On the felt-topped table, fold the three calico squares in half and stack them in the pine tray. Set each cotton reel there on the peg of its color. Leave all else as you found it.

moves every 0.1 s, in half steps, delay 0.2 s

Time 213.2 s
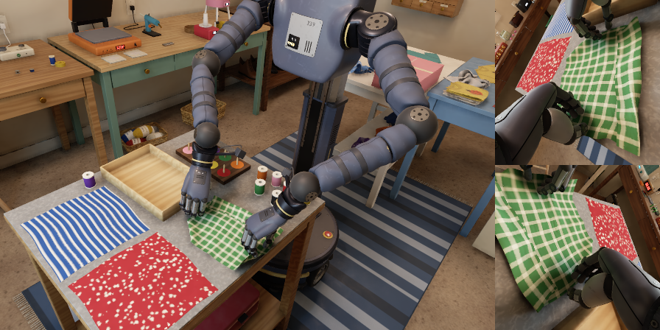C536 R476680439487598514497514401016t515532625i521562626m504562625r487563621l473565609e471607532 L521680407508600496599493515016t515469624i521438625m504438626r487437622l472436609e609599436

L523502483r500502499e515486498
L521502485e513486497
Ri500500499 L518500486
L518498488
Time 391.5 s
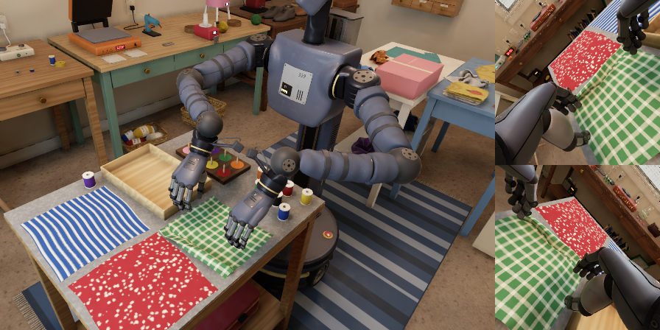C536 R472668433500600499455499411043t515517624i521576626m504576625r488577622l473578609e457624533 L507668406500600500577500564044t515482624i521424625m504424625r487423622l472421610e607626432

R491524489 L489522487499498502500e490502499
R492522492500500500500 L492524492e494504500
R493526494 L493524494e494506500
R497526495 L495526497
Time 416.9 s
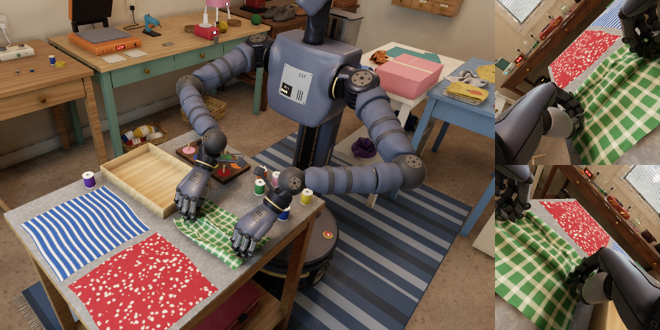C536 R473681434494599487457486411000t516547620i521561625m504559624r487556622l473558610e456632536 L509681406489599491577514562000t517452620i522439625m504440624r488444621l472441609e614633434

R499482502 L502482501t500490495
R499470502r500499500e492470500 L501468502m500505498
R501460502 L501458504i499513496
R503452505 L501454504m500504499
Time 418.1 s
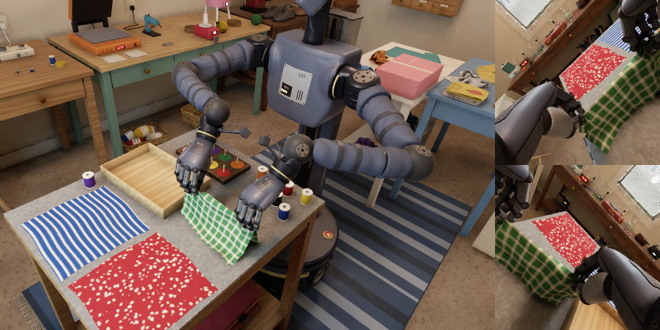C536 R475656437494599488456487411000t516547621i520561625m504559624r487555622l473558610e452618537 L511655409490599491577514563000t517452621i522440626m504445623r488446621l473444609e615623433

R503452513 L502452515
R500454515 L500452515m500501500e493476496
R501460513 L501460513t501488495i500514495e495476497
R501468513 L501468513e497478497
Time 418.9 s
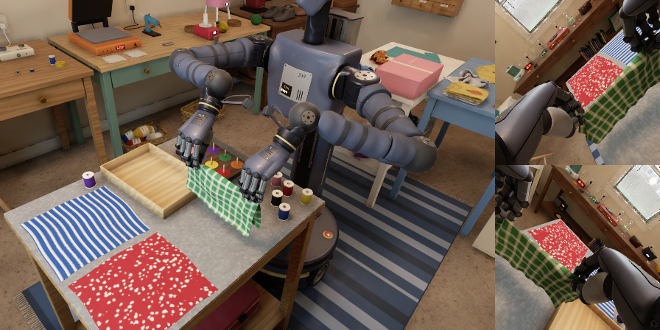C536 R475639441494599488456487411000t516547621i520561625m504559624r487555622l473558610e450609540 L511639414490599491577514563000t517452621i521439626m504446623r488446621l473444609e614617432

hold
L500502500r500501500
hold
hold
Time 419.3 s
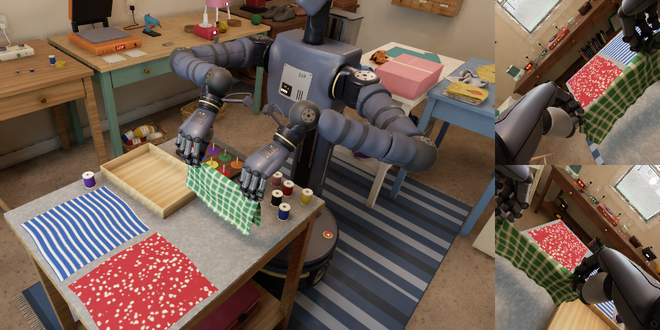C536 R475638442494599488456487411000t516547621i520561625m504559624r487555622l473558610e450609540 L511638414490599491577513563000t517452621i521439626m504447623r488447621l473445609e613617432

Ll500501500
hold
hold
hold
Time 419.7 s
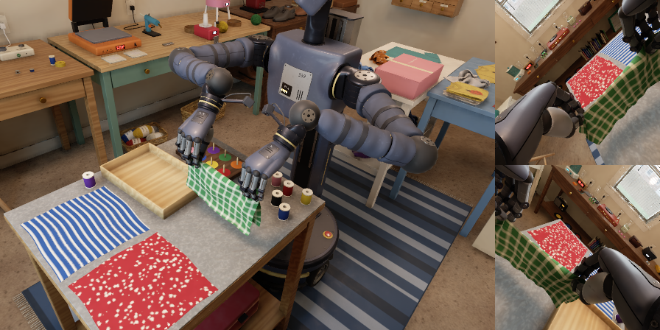C536 R475638442494599488456487411000t516547621i520561625m504559624r487555622l473558610e450609540 L511638414490599491577513563000t517452621i521439626m504447623r488448621l473446609e613617432

hold
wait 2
R498500506 L498498506
R495496511 L495496511
R491492516 L491492516
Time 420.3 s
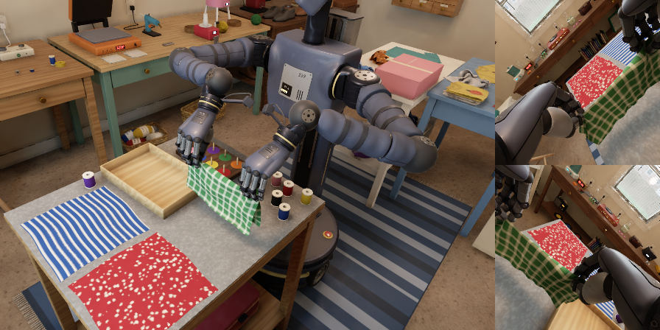C536 R475638442494599488456487411000t516547621i520561625m504559624r487555622l473558610e450609540 L511638414490599491577513563000t517452621i521439626m504447623r488448621l473446609e613617432

R490490522 L490488520
R487486525 L489486524
R486484529 L488486530499500502500
R485486533 L484486535
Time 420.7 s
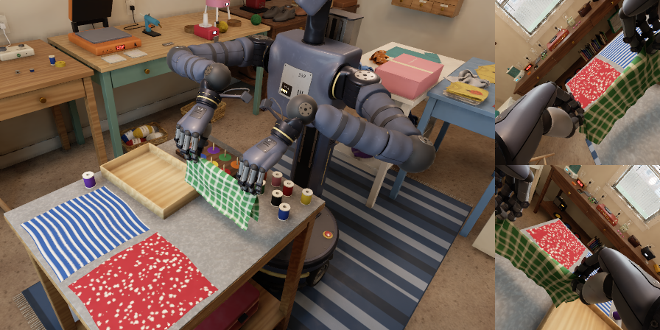C536 R474636445494599488456487411000t516547621i520561625m504559624r487555622l473558610e448608542 L510636418490599491577513563000t517452621i521439626m504447623r488448621l473446609e611616431

R483488539498498499500 L481486538
R478492544 L476490543
R472496548500500500500 L474496549
R472498550e477490548 L472498550e460486495
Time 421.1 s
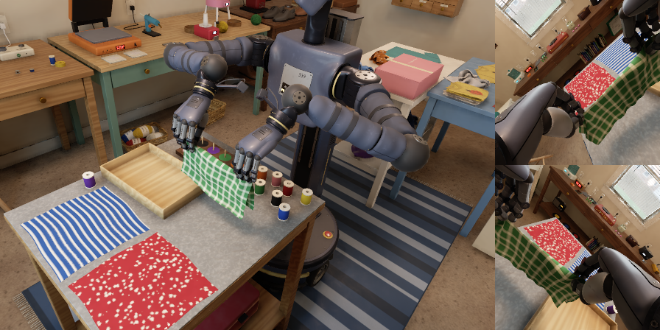C536 R470633453494599487457486411000t516547621i520561625m504559624r487555622l473558610e444607549 L506632425489599491577514562000t517452621i521439626m504447623r488448621l473446609e607615430

R474498551 L472498550
R472498550 L472500550
R470500550 L471502552
R470502550 L469500552
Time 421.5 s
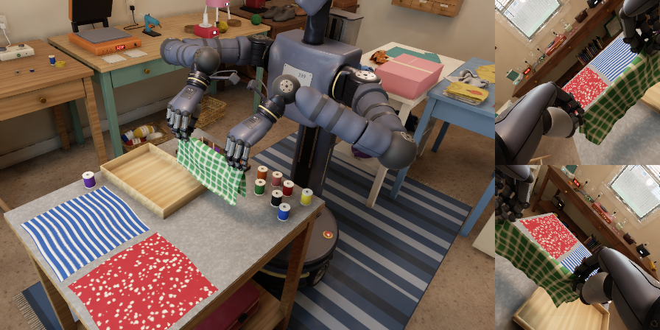C536 R464632464494599487457486411000t516547621i520561625m504559624r487555622l473558610e439607559 L500632436489599491577514563000t517452621i521439626m504447623r488448621l473446609e599614430

R469502552 L469500552
R469500552 L469500552
R469500552 L471502552
R470500550e490494559 L471502552e446482508
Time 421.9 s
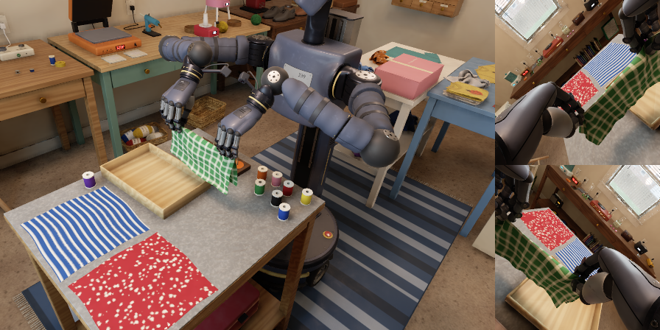C536 R457631476494599487457486411000t516547621i520561625m504559624r487555622l473558610e435609574 L493631449489599491577514563000t517452621i521439626m504447623r488448621l473446609e585613431

R470502550e494490559 L470502550
R472502550 L470500550
R469502552 L470502550e443484518
R467502553 L469502554
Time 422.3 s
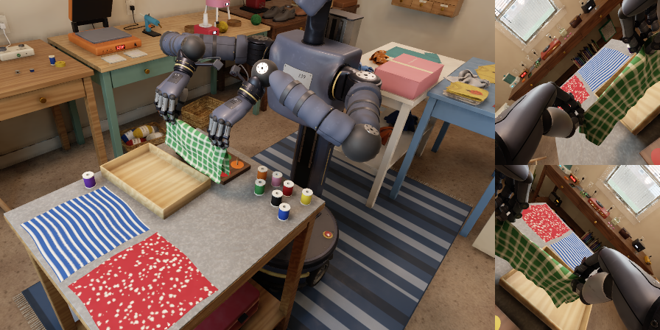C536 R451631487494599487457486411000t516547621i520561625m504559624r487555622l473558610e433609588 L487631460489599491577514563000t517452621i521439626m504447623r488448621l473446609e574612433

R468508558 L468508558
R467512560 L467514560
R468516558 L466514557
R469520552 L469518552
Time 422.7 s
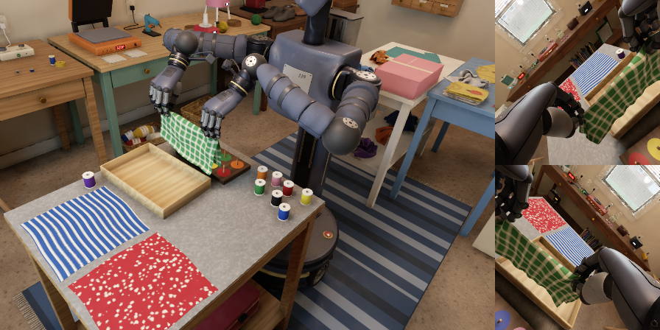C536 R444632499494599487457486411000t516547621i520561625m504559624r487555622l473558610e434610602 L480632472489599491577514562000t517452621i521439626m504447623r488448621l473446609e562610438

R474520543 L476522543
R483524526 L484526527
R490528514 L490528514
R495532505 L494532507
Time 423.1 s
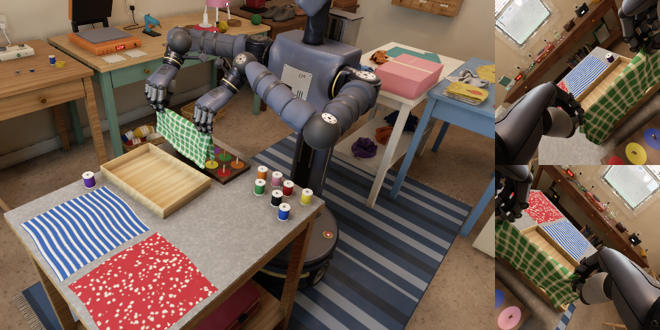C536 R438636509494599487457486411000t516547621i520561625m504559624r487555622l473558610e437612614 L474636481489599491577514563000t517452621i521439626m504447623r488448621l473446609e553612443

R495534503e503502505 L495536503e498506501
R497536503 L497536503
R499534504 L498532501
R499528502 L500526500
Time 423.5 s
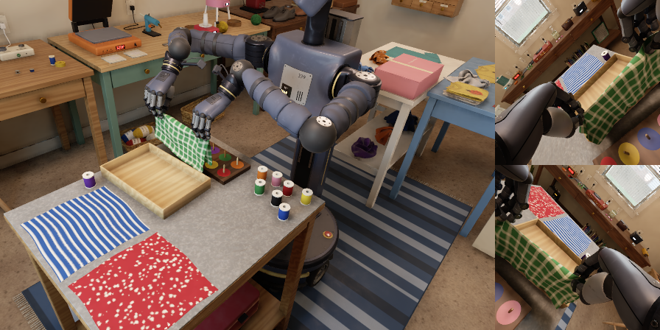C536 R437642510494599488457486411000t516547621i520561625m504559624r487555622l473558610e437613616 L473642482489599491577514562000t517452621i521439626m504447623r488448621l473446609e552614443

R500520500 L502522501
R500512500
R500506500 L500504500
hold
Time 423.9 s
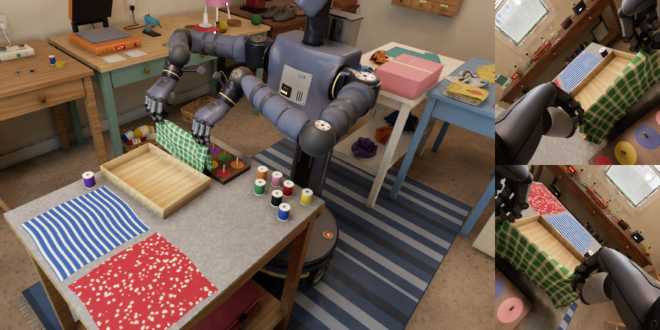C536 R437647510494599487457486411000t516547621i520561625m504559624r487555622l473558610e438615617 L473647482489599491577514562000t517452621i521439626m504447623r488448621l473446609e552617443

hold
hold
hold
hold
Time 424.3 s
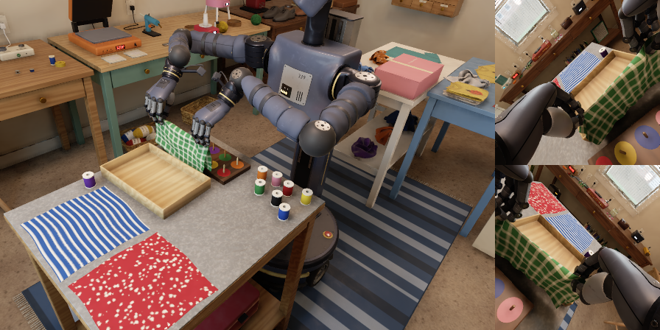C536 R437647510494599487457486411000t516547621i520561625m504559624r487555622l473558610e438615617 L473647482489599491577514563000t517452621i521439626m504447623r488448621l473446609e552617443

hold
hold
R499506498 L499506498
R499510496 L497510495
R497514495 L498516493498498499500
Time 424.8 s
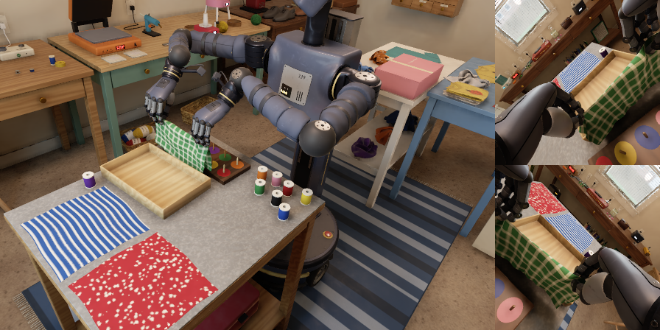C536 R437647510494599487457486411000t516547621i520561625m504559624r487555622l473558610e438615617 L473647482489599491577514562000t517452621i521439626m504447623r488448621l473446609e552617443

R496516493 L496518493
R492518490 L492520490
R491520487 L491520487
R490522483 L490522483
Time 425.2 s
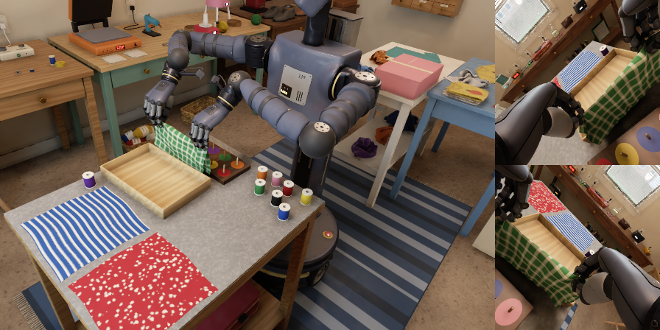C536 R436650508494599487457486411000t516547621i520561625m504559624r487555622l473558610e437616616 L472651481489599490576515563000t517452621i521439626m504447623r488448621l473446609e553619443

R487522480 L487520480
R483520477 L482520476
R480520474 L480520474
R479520471 L481520472e505496497
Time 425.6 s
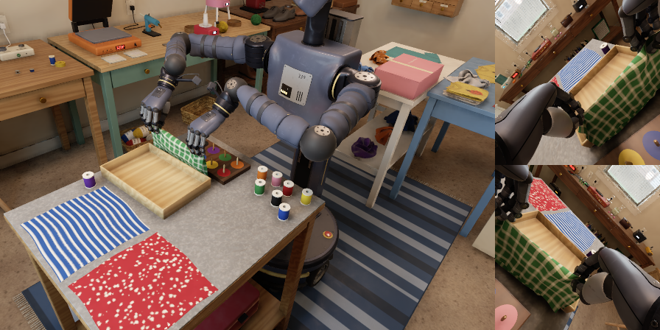C536 R433654505494599487457486411000t516547621i520561625m504559624r487555622l473558610e437618613 L469654477489599490576515563000t517452621i521439626m504447623r488448621l473446609e553621443

R479518471 L481518472
R481516472 L479518471
R480518474 L481518472
R481518472 L481518472
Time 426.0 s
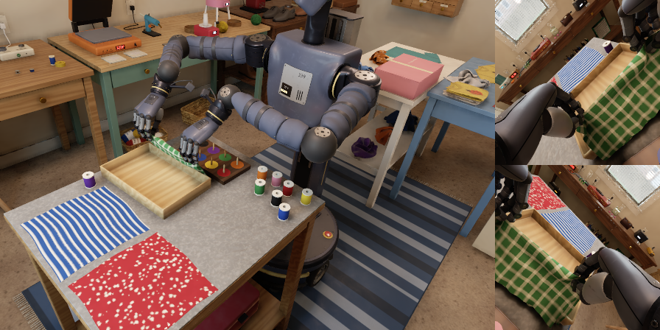C536 R429658499494599487457486411000t516547621i520561625m504559624r487555622l473558610e435619608 L465658471489599490576514563000t517452621i521439626m504447623r488448621l473446609e554621443

R481520472 L481518472
R481518472 L480518474
R478518473 L480518474
R480518474 L480518474
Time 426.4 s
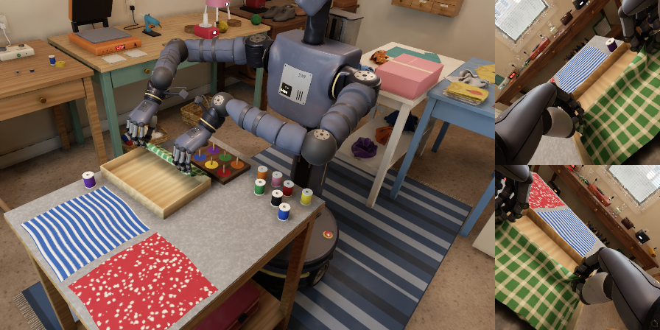C536 R424661493494599488457486411000t516547621i520561625m504559624r487555622l473558610e435621602 L460661465489599490576514563000t517452621i521439626m504447623r488448621l473446609e554623443

R480520474 L480520474
R480520474 L480520474
R481520472 L480520474e495496503
R480520474 L481520472
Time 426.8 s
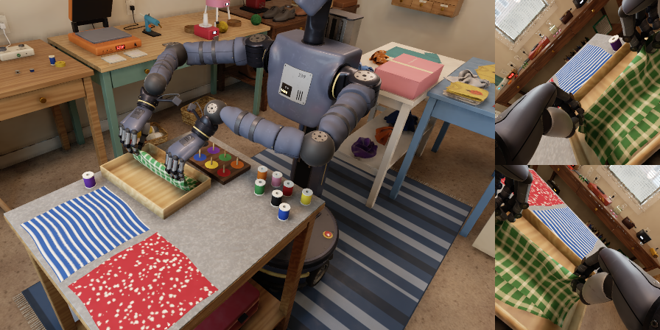C536 R419665486494599488457486411000t516547621i520561625m504559624r487555622l473558610e434624595 L455666459489599490576514563000t517452621i521439626m504447623r488448621l473446609e553626444

R482520474 L481520472
R482518474 L482520476
R484518475 L481516478
R485516479 L483514479
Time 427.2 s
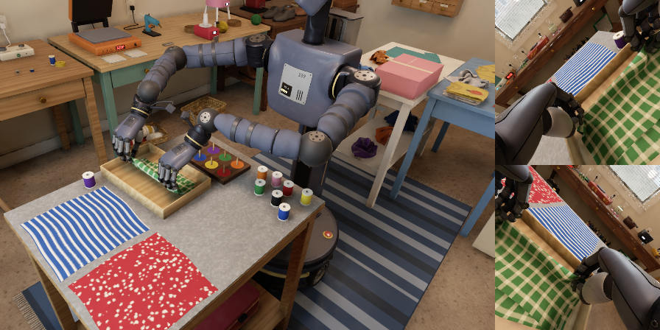C536 R415669481494599488457486411000t516547621i520561625m504559624r487555622l473558610e434625589 L451670453489599490576514563000t517452621i521439626m504447623r488448621l473446609e552627445

R486514482 L487514480
R490512483 L490514485
R491510487 L491512487
R494508490 L492508492
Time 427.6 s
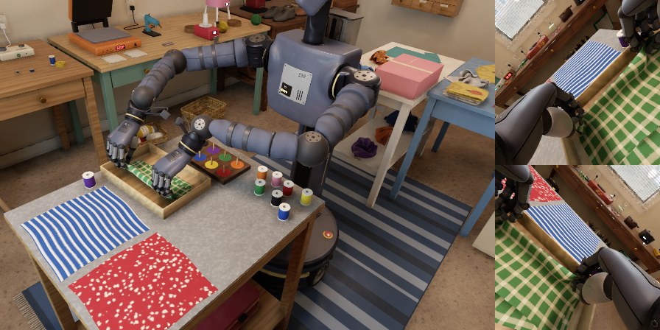C536 R412672477494599487457486411000t516547621i520561625m504559624r487555622l473558610e435627585 L448672449489599490576514563000t517452621i521439626m504447623r488448621l473446609e551627446

R496508493 L493506494
hold
R498502499
hold
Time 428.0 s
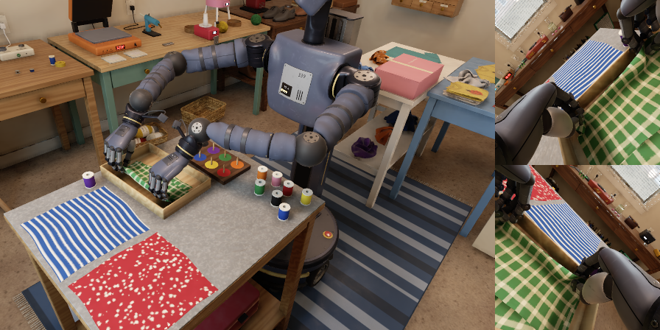C536 R411673475494599487457486411000t516547621i520561625m504559624r487555622l473558610e435627582 L447673448489599490576515563000t517452621i521439626m504447623r488448621l473446609e550628447

hold
R501502498497500503500 L501504498498500501500
R499504498495500505500 L499504498495500505500
R497506497492500506500 L497504497492500508500
R497504495487500509500 L495504497489500509500
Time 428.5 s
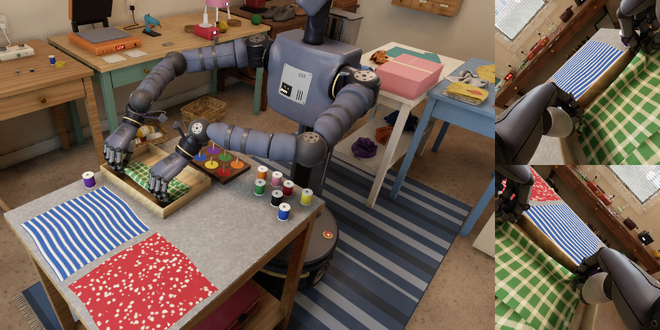C536 R411673474493599486457484411000t516547621i520561625m504559624r487555622l473558610e435628582 L446674447488599489576516563000t517452621i521439626m504447623r488448621l473446609e550628447

R497506495487500509500 L495506497489500509500
R499508496487500509500 L497508497489500509500e503498497
R499506496487500509500 L497508497487500509500
R499508496489498509500 L497508497487500509500
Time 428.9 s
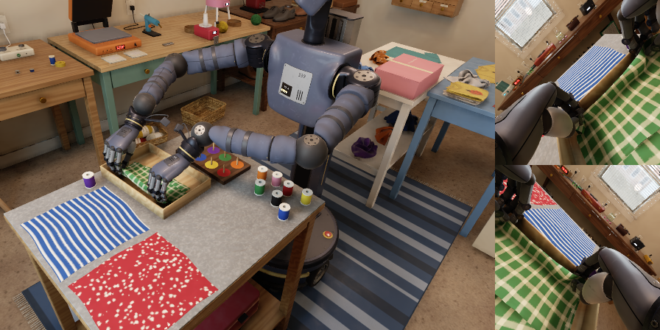C536 R410674473487597478458475413000t516547621i520561625m504559624r487555622l473558610e435630585 L445674446482597482575526561000t517452621i521439626m504447623r488448621l473446609e550630447

R497508495490500508500 L496510499490500508500
R499510496490500506500e502506509 L497510497492500506500
R499508496492500506500e500502506 L499508498493500504500
R499508498495500505500 L499506498495500505500
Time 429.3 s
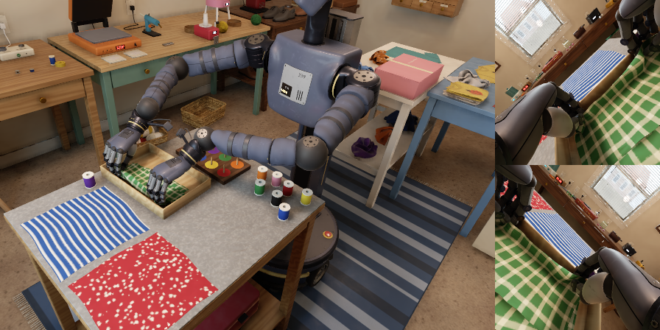C536 R409675472481593469461464415000t516547621i520561625m504559624r487555622l473558610e436634587 L444676445475593473573536558000t517452621i521439626m504447623r488448621l473446609e551632447

Rt501505498i500492497m500497499
R500506500t501507497i500491497
Rt501509496i500490496m500496498 Lt501487494
Rt501512495i500489496
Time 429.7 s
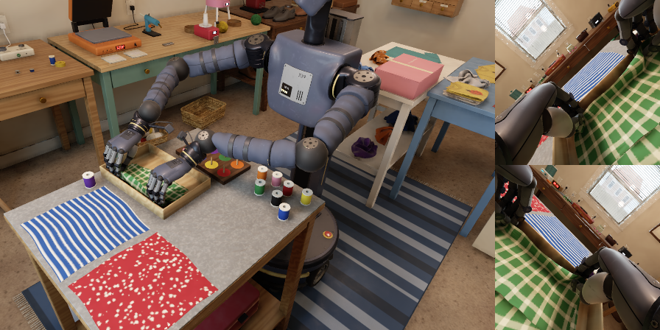C536 R409676472479592467462461416000t516547621i521561625m504559624r487555622l473558610e437635588 L444676445473592471572539557000t517452621i521439626m504447623r488448621l473446609e551633447

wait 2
R501506502t501510496m500496499 L503504503
R503508505t501509497i499490497 L505506505t500493497i499512496m500499500r500498501l500498500
R504508507t500504499i499492498m500497499r500502500l500501500 L507506506t499506501i500505498m500495501r500494501l500494500
R504506507t499492502i499498499m500501500r500506500l500505500 L507506506t498514503i500501499m500493502r500492500l499492500
R503502505502500499500t499484503i500502500m500504500r500508500l500506500 L505504505501500498500t498519503i500496499m500490502r500492499l500493500
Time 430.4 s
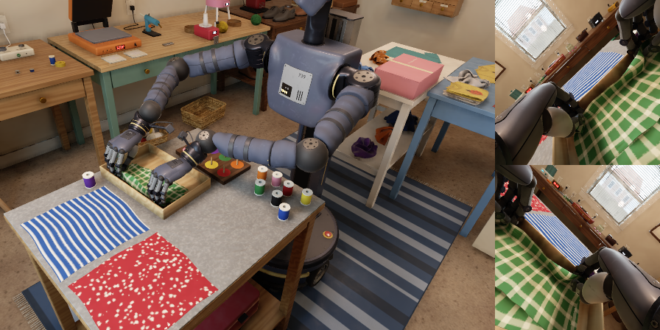C536 R409676472479592467462461416000t516547621i521561625m504559625r487555622l473558610e437635588 L444676446473592471572539558000t517452621i521439626m504447623r488447621l473446609e552633447

R503500505505500497500t499485503i500502500m500503500l500505500 L505500503503500497500t499513502i500496500m500495501r500495500l500495500
R503494503505500497500t499488502i500505501m500504501r500505500l500505500 L504492501505500495500t500508500i500495500m500495500r500495500l500494500
R502486501507500496500i500503500m500503500 L502488501506500493500t500503500
R500478500510500494500t500497500m500502500 L500480500506500491500m500498500
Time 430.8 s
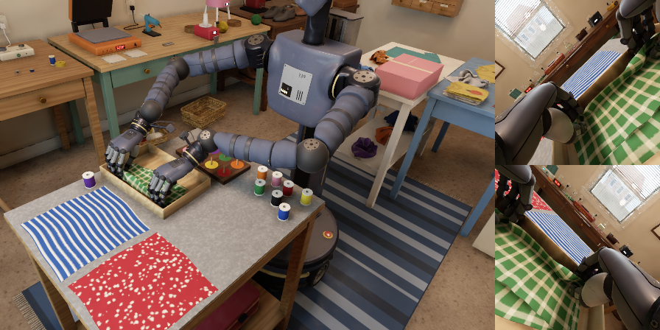C536 R410677474480593469461464415014t515533624i521562625m504562625r487563622l473564610e436634589 L446676447475593472572537558017t515469624i521438625m504437625r488438621l472436609e552633447

R499474498512500495500 L497474497509500490500
R497470495514500493500 L497468495509500488500
R497468495517500492500 L497468497512500487500
R501468498517500492500 L500470500512500485500e485460502
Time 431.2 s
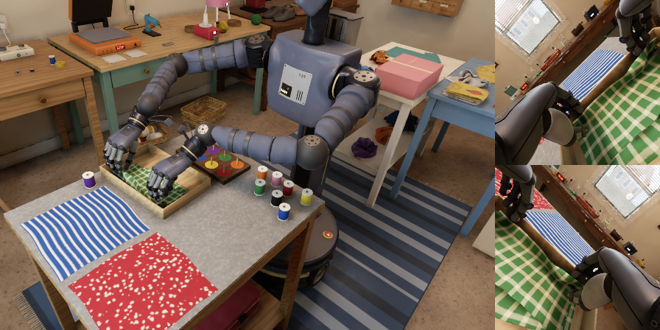C536 R410672474483595475460470413021t515529624i521564625m504565625r487565622l473567610e435630587 L446672447480595477574530560022t515472624i521435625m504435625r488435621l472432609e551630447

R503474503517500492500 L503474505512500485500
R510480509517500492500 L508480510512500487500
R513486514517500492500 L511486513512500487500
R513492514514500493500 L511492513509500488500
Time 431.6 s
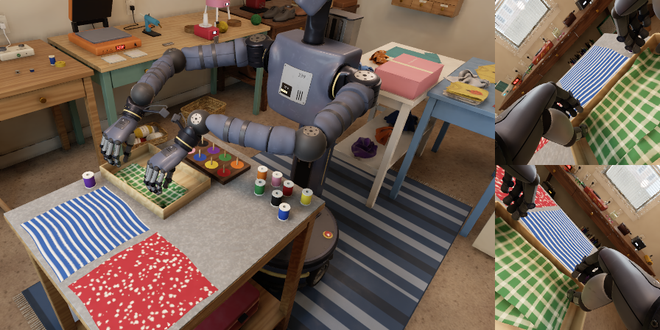C536 R411665474489599488458485410021t515528624i521565625m504565625r487565622l473567610e434623582 L446665447492599486577515562022t515472624i521435625m504435625r488435621l472432609e548622447

R511498511509500496500 L511498513506500491500
hold
R501502502502500499500
L500502500
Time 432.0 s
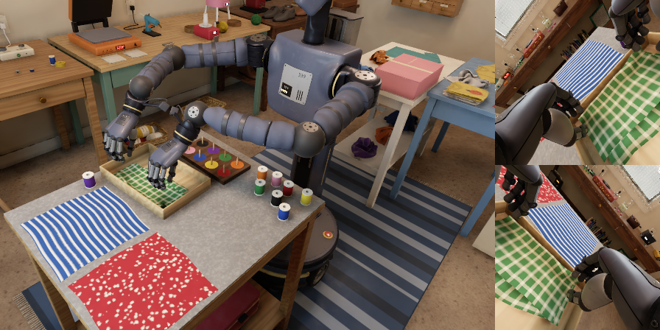C536 R413663477493600497458494409021t515528624i521565625m504565625r487565622l473567610e434621581 L449664450499600492578506563022t515472624i521435625m504435625r488435621l472432609e547621448

hold
R502502501 L501502502
R505504503502500499500 L502504507502500499500
R508506508505500497500 L505506512505498497500
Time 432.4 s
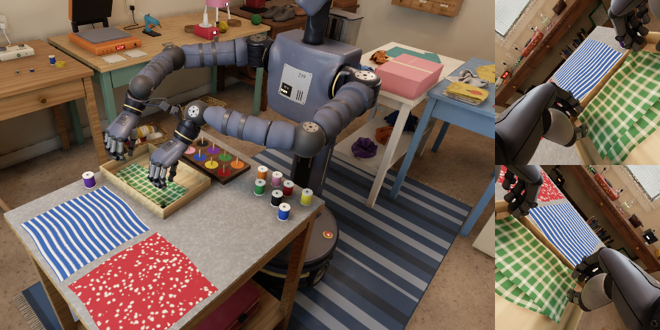C536 R413664477494600498458495409021t515528624i521565625m504565625r487565622l473567610e434621581 L449664450499600492578505563022t515472624i521435625m504435625r488435621l472432609e547621448

R511510511508500494500 L507510519510498494500
R514514516510500492500 L510512525512498493500
R516518519511500491500 L510516525512498493500
R518520517511500491500 L510520525513498491500
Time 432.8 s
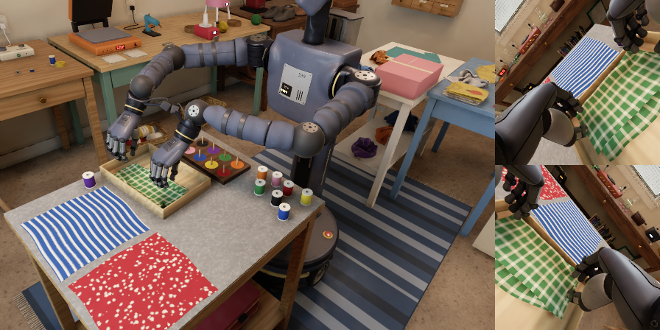C536 R416665480497600502458501409021t515528624i521565625m504565625r487565622l473567610e434621581 L450665454502600498577500563022t515472624i521435625m504435625r488435621l472432609e547622448

R515522514513500491500e500492494 L508522523513498491500
R513524512513500491500e500492492 L509524519511500491500
R509524511512500493500 L508524515511500491500
R510526509512500495500 L505526512511500491500
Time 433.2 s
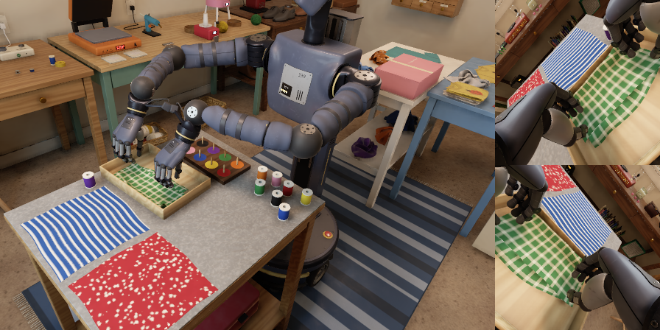C536 R419669483504599511458512410021t515528624i521565625m504565625r487565622l473567610e434621580 L453669459509599507576489564022t515472624i521435625m504435625r488435621l472432609e545624450

R507528506512500495500 L504528509508500492500
R505528505509500496500 L505528505506500491500
R503524503507500498500 L503524503504500493500
R502518501505500497500 L501518502503500495500
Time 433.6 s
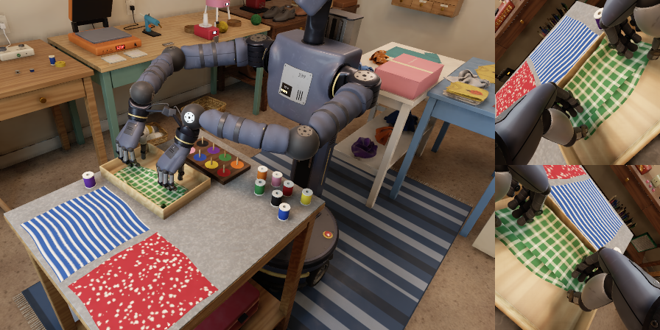C536 R421673485508598518459520411021t515528624i521565625m504565625r487565622l473567610e435622578 L454673462515598513575480563022t515472624i521435625m504435625r488435621l472432609e544626451

R500514500 L502514501
R500512500 L500512500
R502508501 L500508500
R503504503 L501504502
